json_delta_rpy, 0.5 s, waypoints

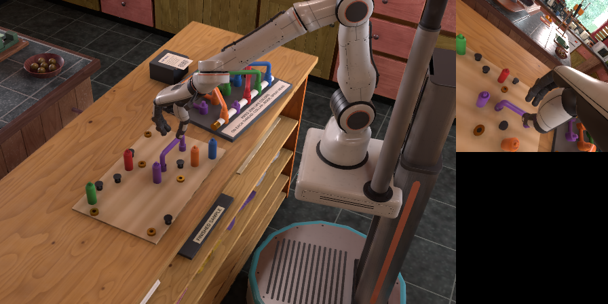R 599 131 124, 0 -1 -100, 97 -26 0, 28, tips 21 42 177, 33 91 178, 9 91 178, -14 57 93, -30 56 85. Base. Camera 160 1437 1234, 15 -74 -65, -97 -23 5

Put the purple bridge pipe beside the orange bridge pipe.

{"arm": {"position": {"x": 1.6, "y": 2.7, "z": -45.0}, "rotation": {"roll": 0.8, "pitch": -0.4, "yaw": -0.5}, "thumb": {"thumb_x": 0.1, "thumb_y": 0.0, "thumb_z": 0.0}, "middle": {"middle_x": 0.0, "middle_y": 0.7, "middle_z": 0.0}, "ring": {"ring_x": 0.2, "ring_y": 0.3, "ring_z": -0.6}, "little": {"little_x": 0.4, "little_y": 0.0, "little_z": 0.2}}, "base": {"forward": -0.2, "left": 0.0, "turn_left": 0.0}}
